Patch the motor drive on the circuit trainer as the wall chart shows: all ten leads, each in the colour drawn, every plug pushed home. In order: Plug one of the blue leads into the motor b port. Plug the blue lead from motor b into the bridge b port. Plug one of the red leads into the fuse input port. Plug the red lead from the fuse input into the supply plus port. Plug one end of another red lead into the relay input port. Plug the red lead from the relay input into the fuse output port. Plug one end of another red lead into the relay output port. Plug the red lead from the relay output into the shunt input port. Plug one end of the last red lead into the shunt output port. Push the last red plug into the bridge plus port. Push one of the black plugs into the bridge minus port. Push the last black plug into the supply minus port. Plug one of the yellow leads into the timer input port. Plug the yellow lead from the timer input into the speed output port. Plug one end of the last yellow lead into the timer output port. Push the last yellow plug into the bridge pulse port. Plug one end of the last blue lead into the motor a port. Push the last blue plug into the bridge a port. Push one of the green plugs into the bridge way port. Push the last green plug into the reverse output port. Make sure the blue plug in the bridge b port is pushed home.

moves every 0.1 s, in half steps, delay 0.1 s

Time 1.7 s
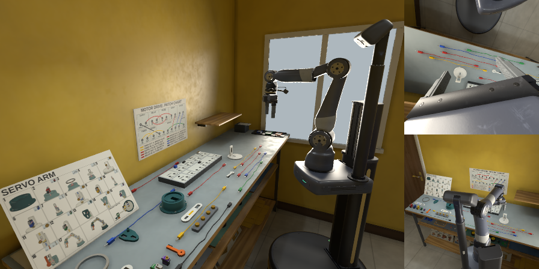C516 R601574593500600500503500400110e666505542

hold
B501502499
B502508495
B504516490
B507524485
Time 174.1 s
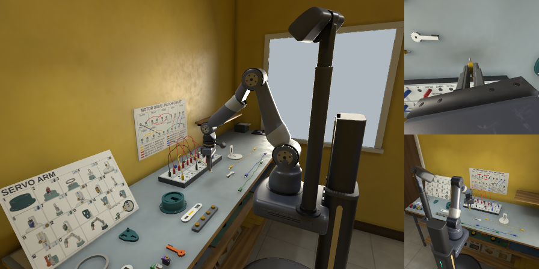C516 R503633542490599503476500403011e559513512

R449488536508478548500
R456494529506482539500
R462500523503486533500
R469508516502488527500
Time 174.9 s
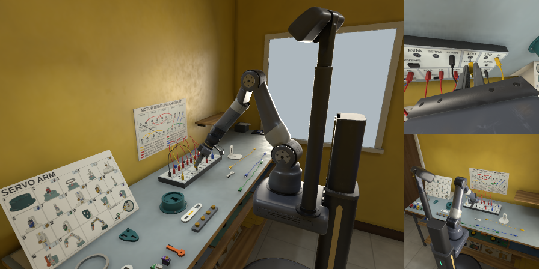C516 R487634551444583501499500400011e556517522

R487512501501496510500
R493508500
hold
hold
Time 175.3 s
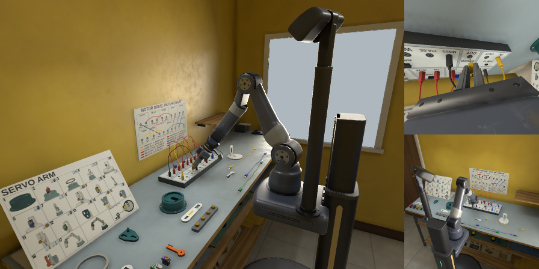C516 R484637552439579500501501400011e554519524

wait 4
R502500501
R500504500
R497506501
R496506500
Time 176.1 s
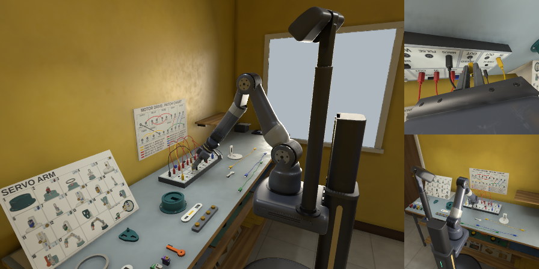C516 R483638552439580500501501400011e553520524

R496504500
R498504499
R500504500
R503504499
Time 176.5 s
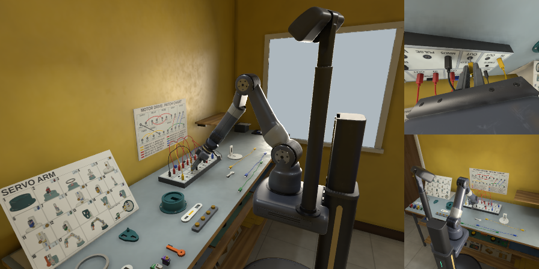C516 R483639552439580500501501400011e552521525

R503506499
R503510499
R504514500
R504514500
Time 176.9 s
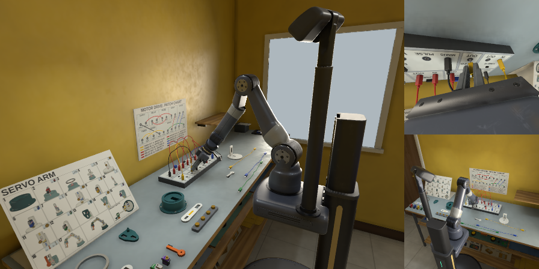C516 R483640552439579500501501400011e551521526

R504516500
R504514500
R504518500
R504522500
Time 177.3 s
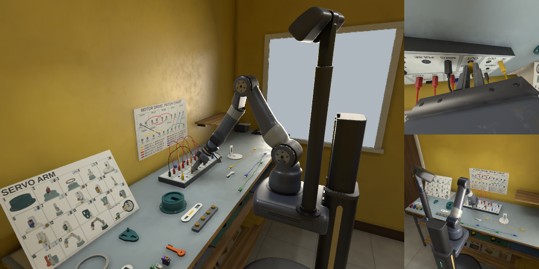C516 R483642552438578500501501400011e550522527

R504524500
R502500501500500500500
R502500501499500497500
hold
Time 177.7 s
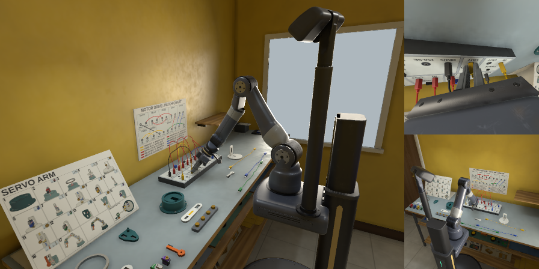C516 R483643552438579499501500400011e550523527

hold
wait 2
R503500502501500498510
R504500500501502498506
hold
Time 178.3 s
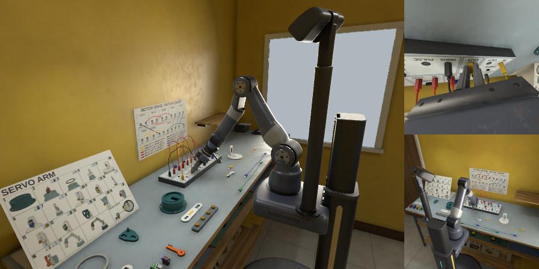C516 R483643552439579499501500400014e550523527

hold
R502498501500500500513
R514484500
R532466501
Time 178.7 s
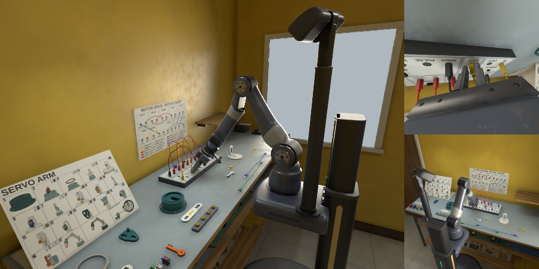C516 R483642552439579500500500400025e551522526

R551448506
R565434510
R578426519
R583426529
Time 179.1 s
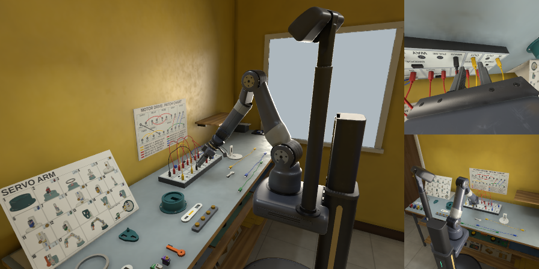C516 R495630554439579500500501400030e566513520

R586436540499504494500
R583450548499512487500
R568468543497524482500
R548486533498532477500
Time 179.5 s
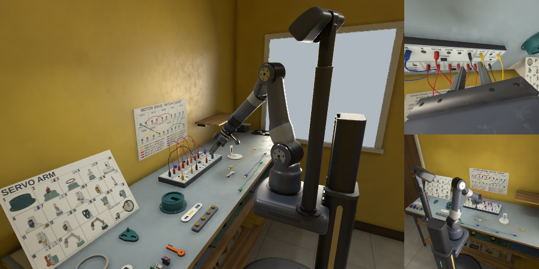C516 R513617562443582503494500400030e580508512

R533500526497534475500
R524504522494536472500
R523508519491538473500
R525510520489540472500
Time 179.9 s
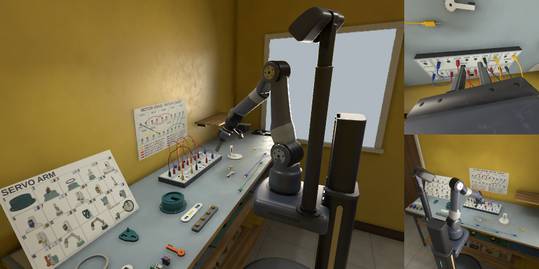C516 R520617568462592513468500405030e579507510

R527514522486544470500
R525518520483546470500
R525520520479548473500
R525520520478548474500
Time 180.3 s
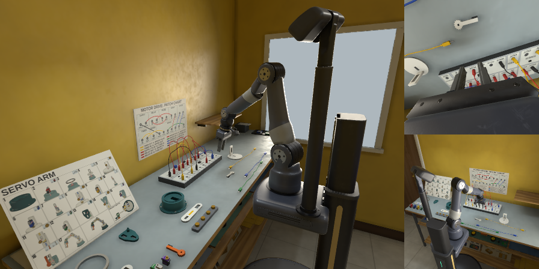C516 R526620572487599510439500421030e573510517

R527520522475546475500
R525522520473546478500
R525522520471548482500
R525520520470546484500
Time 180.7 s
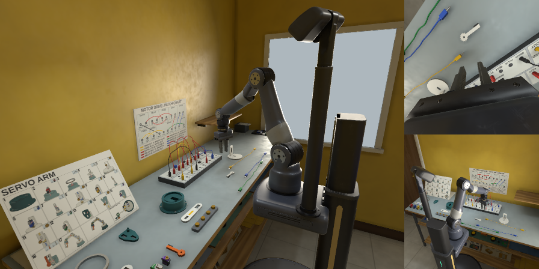C516 R531625577505600491414500448030e566517530

R525520520468546487500
R525522520468546491500
R525522520467546493500
R526520519465546495500
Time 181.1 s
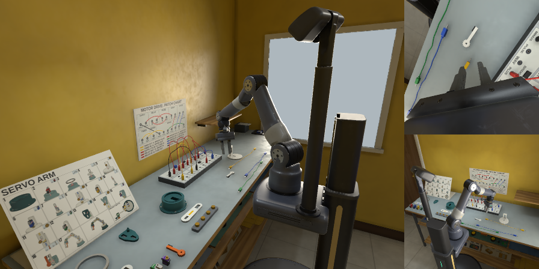C516 R536630582506593465402500482030e565526545

R526520519467546500500
R524522518467546503500
R523524517466546505500
R520528513467546508500
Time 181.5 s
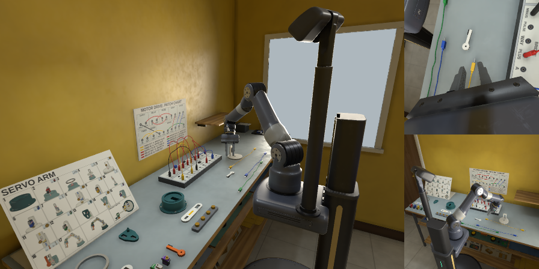C516 R541635586489581442402500518030e570537559

R516530508470542510500
R511530502475536510500
R504528498482530510500
R499524494487522509500
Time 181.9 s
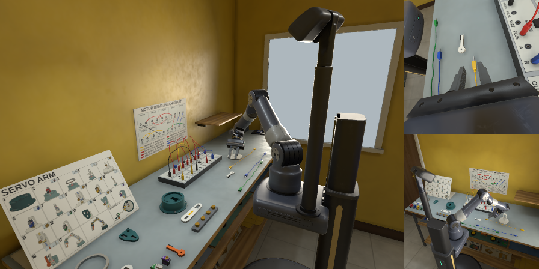C516 R544641588465566433412500547030e577545568

R499516494492512505500
hold
hold
hold
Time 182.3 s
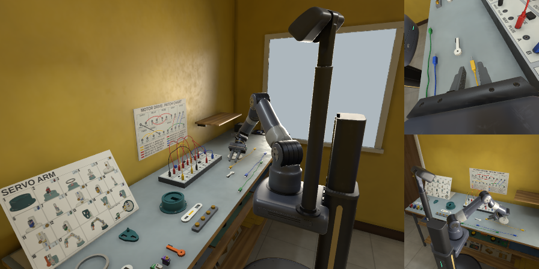C516 R544644587458561433415500553030e578547569

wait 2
R499498497
R498498496
hold
R501500498
